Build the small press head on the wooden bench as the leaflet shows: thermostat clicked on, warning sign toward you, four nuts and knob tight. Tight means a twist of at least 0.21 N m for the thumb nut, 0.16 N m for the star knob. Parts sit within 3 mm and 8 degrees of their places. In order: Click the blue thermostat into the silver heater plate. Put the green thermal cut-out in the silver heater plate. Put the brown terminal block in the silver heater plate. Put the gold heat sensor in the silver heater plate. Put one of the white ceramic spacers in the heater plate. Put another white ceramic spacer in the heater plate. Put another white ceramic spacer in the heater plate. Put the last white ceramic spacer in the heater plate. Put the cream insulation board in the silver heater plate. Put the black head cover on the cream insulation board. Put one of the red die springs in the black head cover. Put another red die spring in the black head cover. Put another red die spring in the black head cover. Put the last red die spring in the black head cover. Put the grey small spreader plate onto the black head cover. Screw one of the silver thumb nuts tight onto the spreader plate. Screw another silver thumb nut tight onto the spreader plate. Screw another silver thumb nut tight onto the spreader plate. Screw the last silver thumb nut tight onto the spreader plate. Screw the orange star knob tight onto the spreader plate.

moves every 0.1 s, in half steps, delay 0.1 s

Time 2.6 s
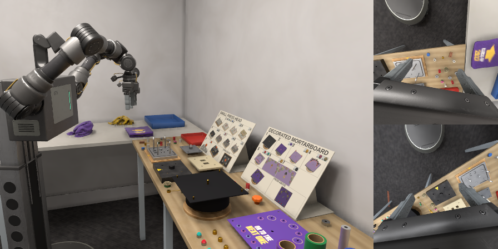C513 R436565607500600500501500600110e407486549 L418583712500600500501500600110e362492732

hold
R500494500 L500494500
R500480500e500482500 L500480500e500482500
R500462500e500464500 L500462500e500464500
R498448499e498450499 L498448499e498450499
R499446497e496450500 L498444499e497450496
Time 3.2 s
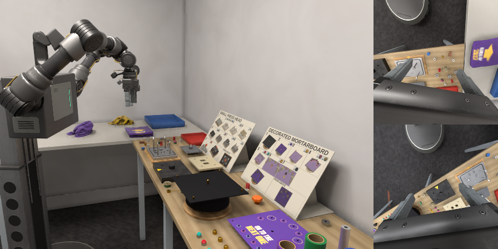C513 R436559607500600500501500600110e406480550 L418576712500600500501500600110e362486732

R499450497e497452501 L499450497e499452497
R500454500e500454500 L501452498e500454500
R500462500e504458500 L500462500e504458502
R500474500e507468499 L502474501e505468504
hold
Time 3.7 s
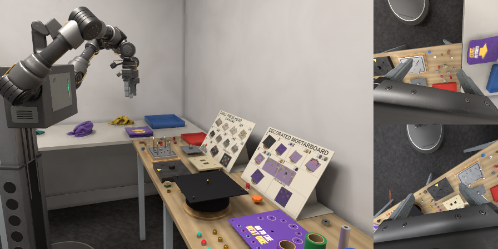C513 R435548607500600500501500600110e406469550 L418565712500600500501500600110e362475732

hold
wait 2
R500498500
hold
L499498502
L497500505
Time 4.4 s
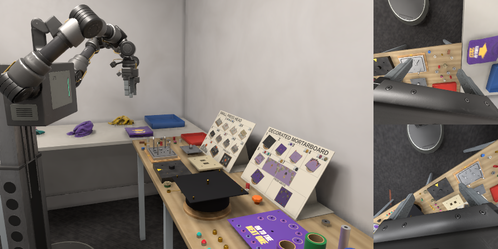C513 R436548607500600500501500600110e407469550 L418565712500600500501500600110e362475732

L495500511499502497500
L489502517497502496500
L486502524497504496500e472510515
L483506530495504496500e467512517
L482508531495506496500
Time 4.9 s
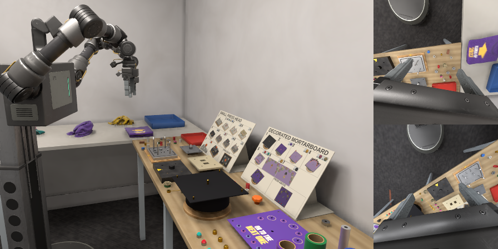C513 R436548607500600500501500600110e407469549 L416566716502600498503502600110e357477735

L480512532494506495500
L477516533494508495500
L474522534493512492500e451538527
L472530531493514492500e451544527
L472536526490516493500e454552531
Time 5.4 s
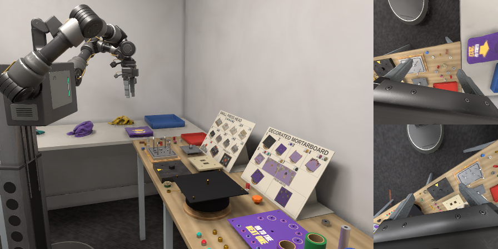C513 R436548607500600500501500600110e407469549 L411570724507599492511507599110e345486742

L473542518490520493500e457562533
L479548512488524492500e463568531
L483556503488528492500e470576530
L490560493487530489500e478578527
L494564481487534489500e488584525
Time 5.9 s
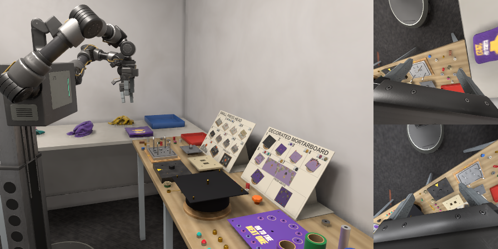C513 R436548607500600500501500600110e407469549 L406582727511597480531516594110e337503750

L501564470487540489500e499588524
L508564461488544488500e514588518
L517562452489548486500e522582515
L523560444492552485500e538578509
L527552440494556484500e551570505
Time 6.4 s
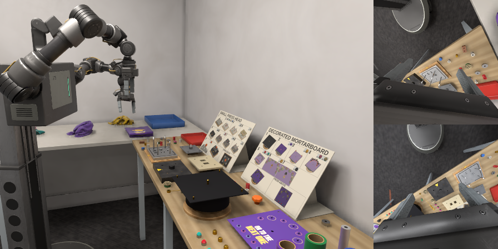C513 R436548607500600500501500600110e407469549 L407598719512593465564520574110e341524754

L530546434496560485500
L534536434497560483500
Re501500498 L533530436500562482500e571540492
L535524442504564482500e577526488
L538516445508568479500e585510486
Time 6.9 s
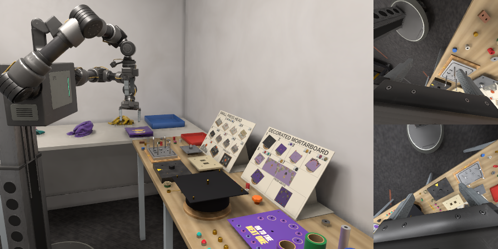C513 R436548607500600500501500600110e407469549 L415608703505591459594510533110e357536753

L537512451510566480500e584502483
L535504459511562483500e577490480
L533498469514560485500e576484477
Re500500500 L532494480517558484500e570472476
L530490488518554486500e563466475
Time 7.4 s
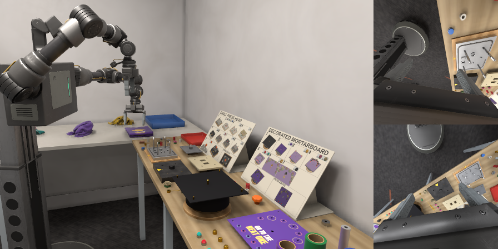C513 R436548607500600500501500600110e407469550 L424609693498594467597495478110e376534747

L529486494518550486500e554460475
L529482501519548489500e551458474
L525482508520544490500e544454475
L525480512520538492500e536454477
L522476513518534491500e528456478
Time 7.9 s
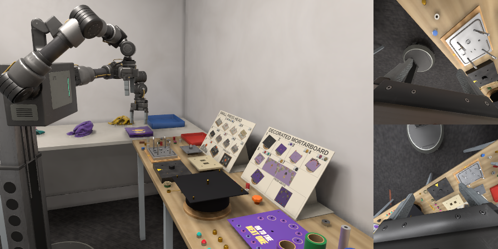C513 R436548607500600500501500600110e407469550 L431606693497599484579492439110e388523741

L519478516516528494500e522462482
L516480517516526494500e520464481
L514482516515520496500e517468484
L510484512511516496500e511476487
L506488510507512499500e506482492
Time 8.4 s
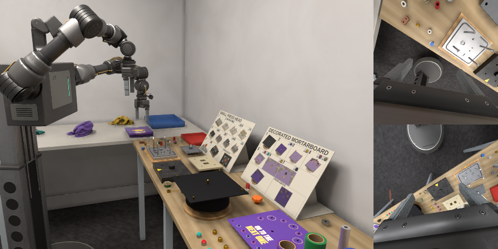C513 R436548607500600500501500600110e407469550 L435601697499600497563498422110e392515737

L504492506504508500500
hold
hold
hold
L498508504501480498460e497498501
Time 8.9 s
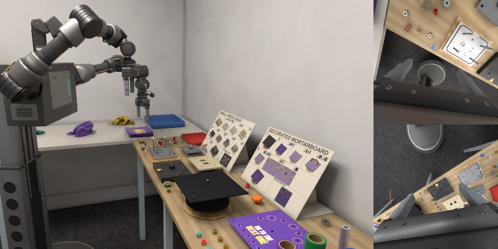C513 R436548607500600500501500600110e407469550 L436599698500600500559500419110e393513736

L496522509501460498460e496504503
L492560516500440500460
L493598519500432500460
L494630517500440500460
L497640512500458500473
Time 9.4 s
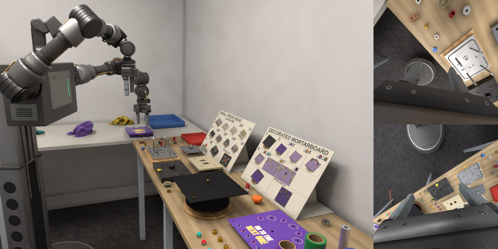C513 R435548607500600500501500600110e407469549 L435617701500600500589500454051e394522737

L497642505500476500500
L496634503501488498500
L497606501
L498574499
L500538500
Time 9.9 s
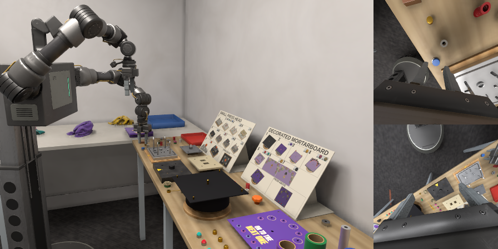C513 R436548607500600500501500600110e407469549 L434646702500600501594500465038e399538734

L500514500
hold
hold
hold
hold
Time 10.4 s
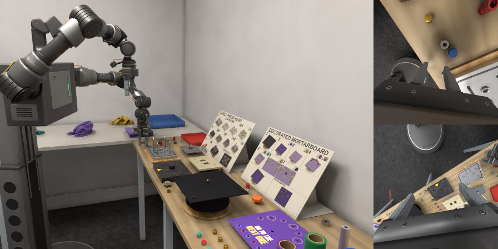C513 R436548607500600500501500600110e407469550 L434648702500600500593500464038e399540734

hold
L514492507500486500500
L530484517500472500500
L548480525500458500500
L552486530500452500500
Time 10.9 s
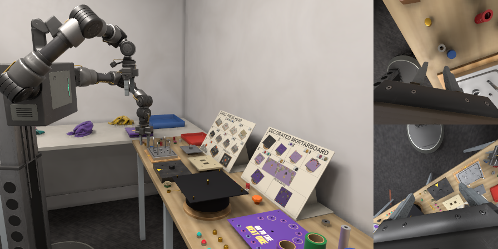C513 R435548607500600500501500600110e407469550 L439645705500600500598500480038e399539733

L540504522500464500500e519502485
L519520511500482500500
L505520503
hold
hold
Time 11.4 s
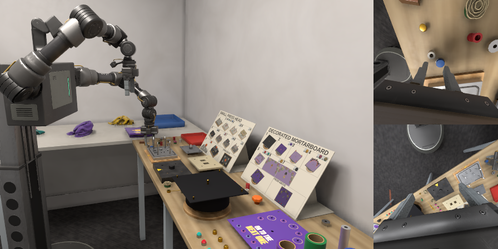C513 R436548607500600500501500600110e407469549 L445648708500600500600500497038e402540731

hold
hold
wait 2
L510506507
L518516513
L515526510
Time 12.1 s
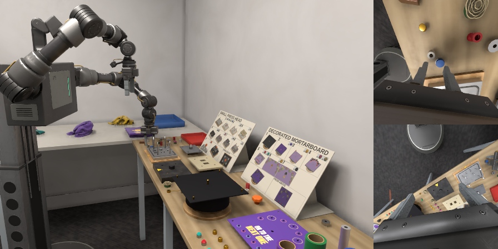C513 R435548607500600500501500600110e407469549 L446648709500600500600500496038e403541730

L506530505
L500520500
hold
hold
L500498500500500500479
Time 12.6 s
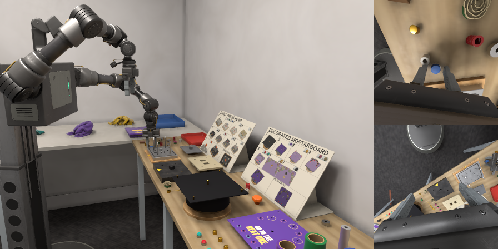C513 R436548607500600500501500600110e407469549 L447653710500600500600500496038e404544729

hold
hold
hold
hold
hold
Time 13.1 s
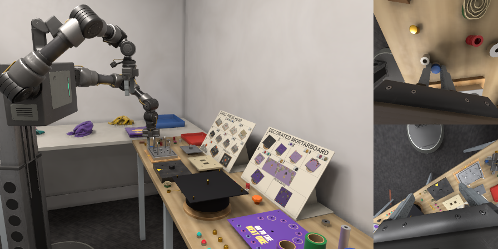C513 R436548607500600500501500600110e407469549 L447653710500600500600500496022e404544729

L498500499500500500492
hold
L500500500
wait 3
L500472500
L501440498
L510402489
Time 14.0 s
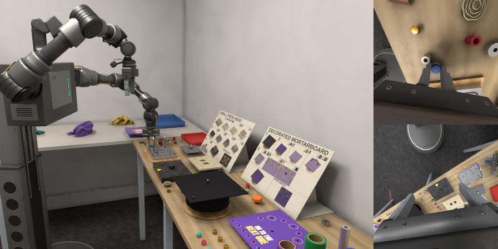C513 R436548607500600500501500600110e407469549 L448648710500600500600500496022e403541730

L519384478e500436504
L537384460e520436483
L551404445e541444462
L572434426
L584458414
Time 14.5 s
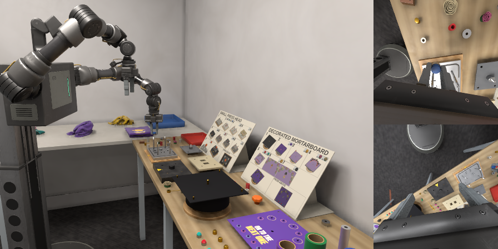C513 R435548607500600500501500600110e407469549 L457624700500600500600500496022e409527725

L589482408
L585496412
L568512429
L550526447
L532562467
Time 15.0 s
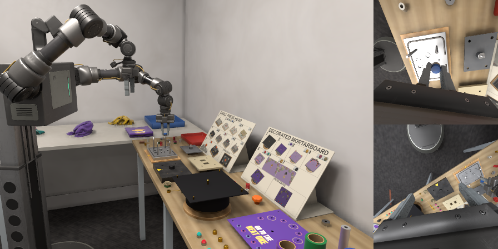C513 R436548606500600500501500600110e407469549 L476624681500600500600500496022e425529703

L518594482
L506596492
L503574499
L500540500
hold
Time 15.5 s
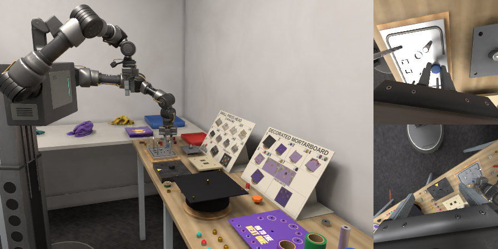C513 R436548607500600500501500600110e407469549 L478642678500600500600500496022e427542695

hold
hold
hold
hold
hold
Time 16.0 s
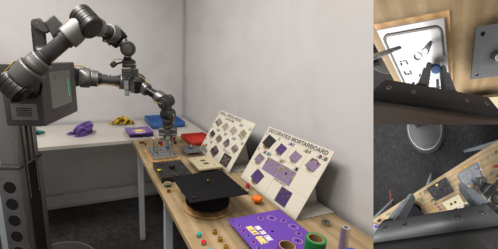C513 R436548607500600500501500600110e407469549 L478642678500600500600500496022e427543696

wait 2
L498502499
L498506499
L498510499
L498510499
L498510499
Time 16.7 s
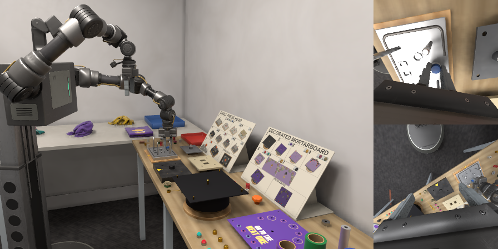C513 R436548607500600500501500600110e407469549 L478644678500600500600500496022e427544695

L500510500
L500512500
L500510500
L500506500
hold
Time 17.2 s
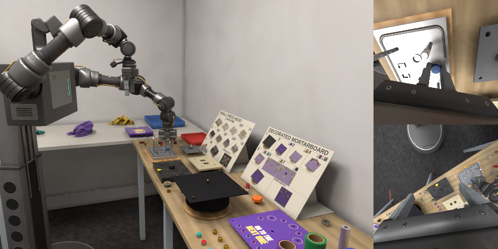C513 R436548607500600500501500600110e407469549 L478645678500600500600500496022e427545695

hold
hold
L501500498
L500498500
hold
hold
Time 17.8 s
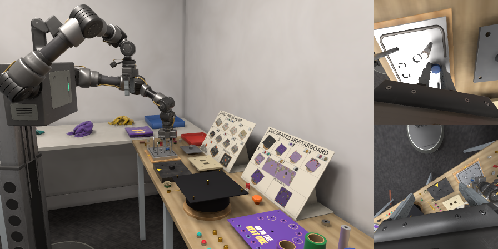C513 R436548607500600500501500600110e407469549 L478645678500600500600500496022e427545695

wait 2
L501496498500500500514
L501496498500500500511
hold
L498500499
hold
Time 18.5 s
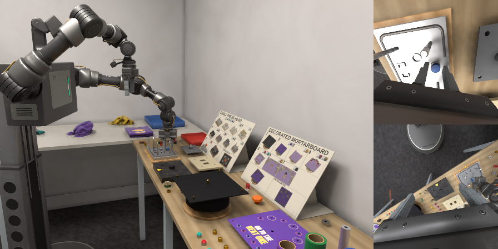C513 R436548607500600500501500600110e407469549 L478645678500600500600500496033e427545695

hold
hold
R494518484501518503460e502500481 L496476500
R489536463502540505460e517510460 L487450498e494458526
R482560440503568508460 L460424496e480436555
R480576428504586511460 L424418492
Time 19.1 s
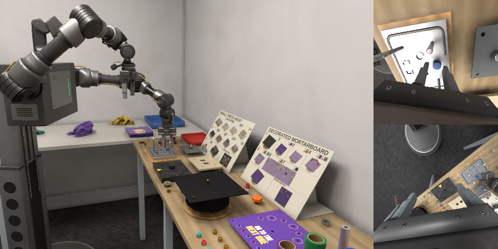C513 R434554601497600501525500597086e410471542 L475637678500600500600500496033e426538700

R478588418505596512464 L398418490
R478590418508598511500 L388426492499500502500
R478590418511600510500 L385432493
R478590418511600510500 L393440492e454464558
R480590419512602508500 L414454494e465470541
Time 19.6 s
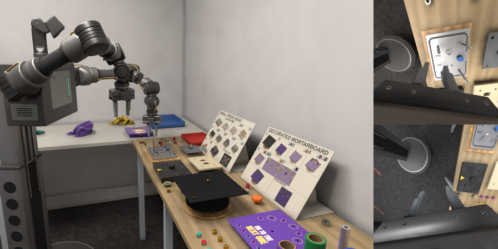C513 R428577581494599513589500546050e423491513 L449619676501600500600499496033e414526719

R482588418512600503500 L440470495e477480524
R484590419513602502500 L468486498
R485590417513602500500
R485590417512600497500
R486588415512600495500
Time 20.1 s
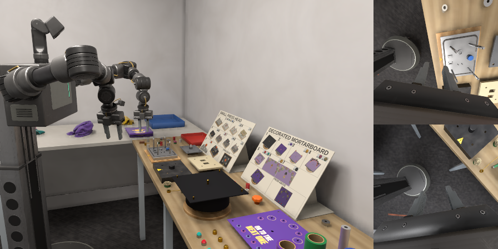C513 R424599561509597523593500463050e421512487 L441615675500600500600500496033e411524723

R488586416510596494500 L498500499
R488580421509590491500
R489564437506572492500e498548486
R492544456504552493500
R498522477502526496500
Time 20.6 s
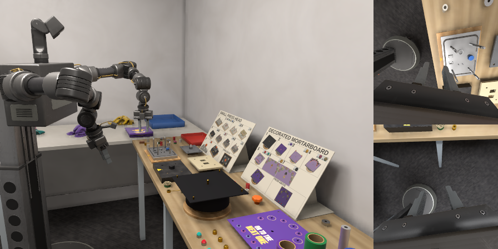C513 R421616544530594517549500413050e419526479 L441615675500600500600500496033e411524722

R500508491500510500500
R501500498
hold
hold
B503500502
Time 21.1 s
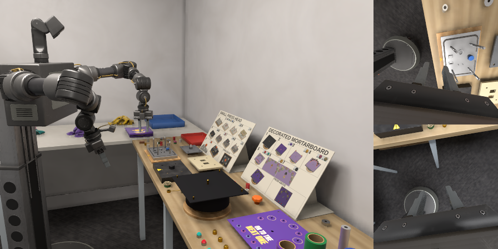C513 R421617542530594516545500410050e419527479 L441615675500600500600500496033e411524722

B513500510
B528501521
L505504503 B543501531
B553502537
R509504504 B561502543
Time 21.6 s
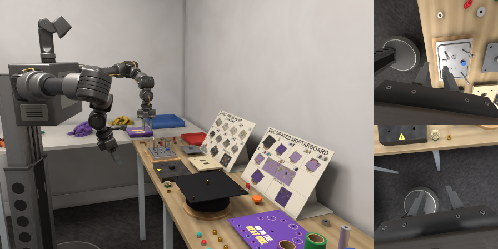C513 R440617551529594518552500414050e443527487 L449615685500600500600500504033e416524730

L503502504 B564503547
R496498503 B564503546
B558502543
B549502534
B537501527
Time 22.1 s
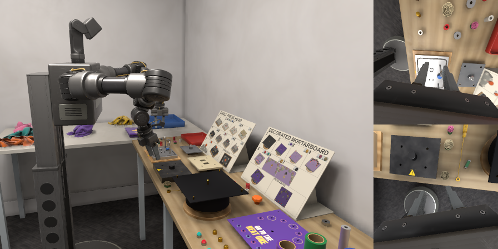C513 R477618572526594522564500423050e489527509 L465616706499600500598501520033e424524744

L495496496 B523501517
R492496494 B508500508
L492494494 B501500514
B499500529
R498498504 B500500548
